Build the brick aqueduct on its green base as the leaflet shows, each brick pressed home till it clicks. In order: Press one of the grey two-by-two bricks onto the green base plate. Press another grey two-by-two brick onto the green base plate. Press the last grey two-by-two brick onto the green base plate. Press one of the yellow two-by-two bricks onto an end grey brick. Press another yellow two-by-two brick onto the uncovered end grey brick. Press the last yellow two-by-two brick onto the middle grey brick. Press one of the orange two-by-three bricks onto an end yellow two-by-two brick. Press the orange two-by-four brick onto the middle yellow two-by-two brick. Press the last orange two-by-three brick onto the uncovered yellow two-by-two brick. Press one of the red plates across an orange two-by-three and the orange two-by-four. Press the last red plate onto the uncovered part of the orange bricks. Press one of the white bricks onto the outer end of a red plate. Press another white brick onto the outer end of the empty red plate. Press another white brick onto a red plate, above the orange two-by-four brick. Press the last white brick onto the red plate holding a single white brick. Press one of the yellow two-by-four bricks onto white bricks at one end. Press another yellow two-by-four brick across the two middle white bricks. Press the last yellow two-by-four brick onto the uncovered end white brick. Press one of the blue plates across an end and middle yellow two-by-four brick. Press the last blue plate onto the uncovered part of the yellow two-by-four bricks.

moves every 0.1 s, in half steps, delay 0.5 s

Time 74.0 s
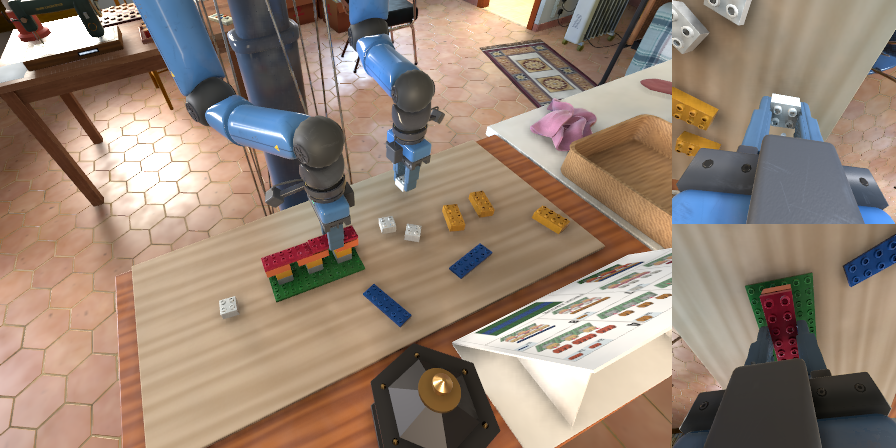C548 R486637363501600501537500407031e429589417 L528645410500600500452500588030e512590488

hold
hold
R498530500
R498526500
R498520500
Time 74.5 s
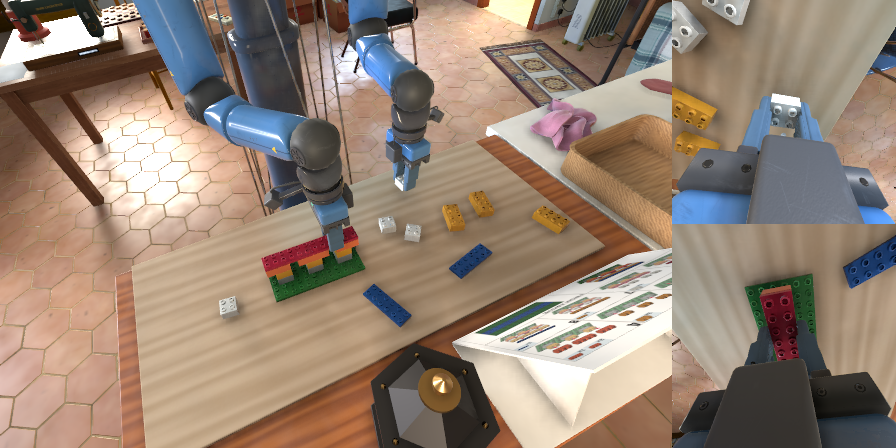C548 R486637363503600501536500407031e428589418 L528645410500600500452500588030e512590488

R498514500
R498510500
R498504500
hold
hold
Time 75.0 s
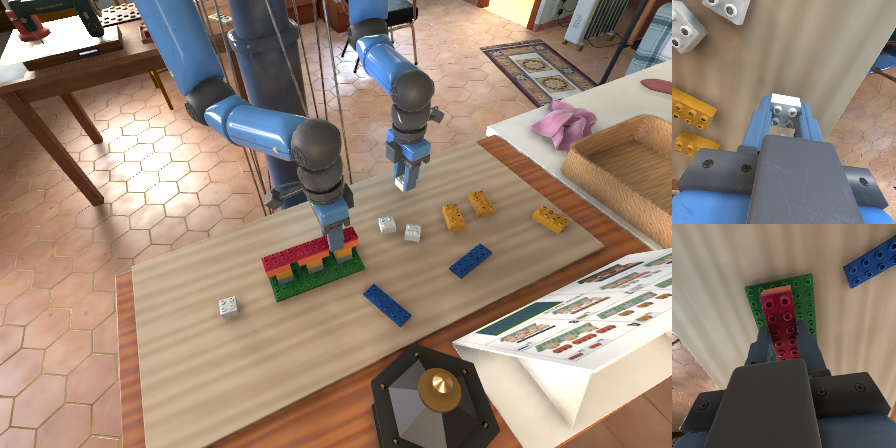C548 R486637363503600501536500407031e428589418 L528645410500600500452500588030e512590488

hold
R500500500500500500500
hold
hold
hold
R500500500500500500517
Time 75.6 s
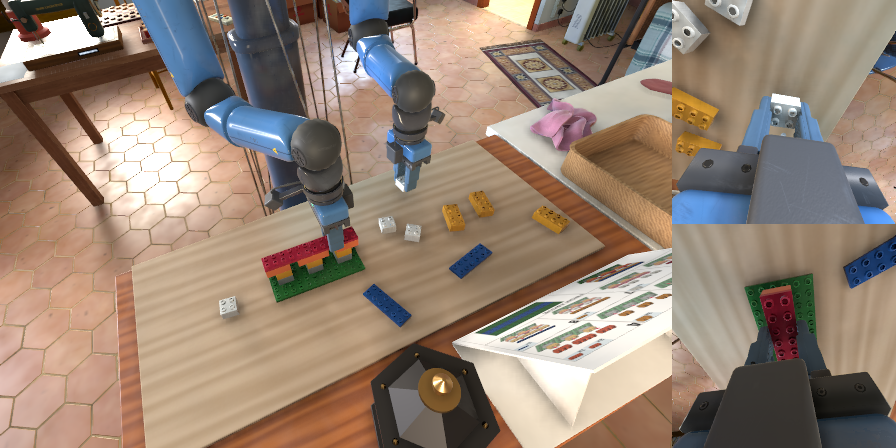C548 R486637363503600501537500407031e428589418 L528645410500600500452500588030e512590488

hold
hold
hold
hold
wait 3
L498498498
